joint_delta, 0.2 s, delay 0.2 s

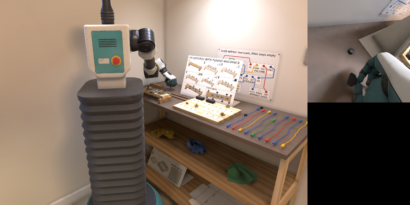R joints 46 8 43 -29 -100 108, 535 -417 25, 1 0 -100, -44 -90 -1, 0, tips 17 37 105, 19 54 107, 6 44 68, -10 41 60, -21 40 54. Torso joints 394. Base. Camera -1119 -124 510, 93 -8 -35, -9 -100 -2

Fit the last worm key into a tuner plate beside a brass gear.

R393484735474493315500t501506498i501494497m500500499r500501499l500500500 B500500500
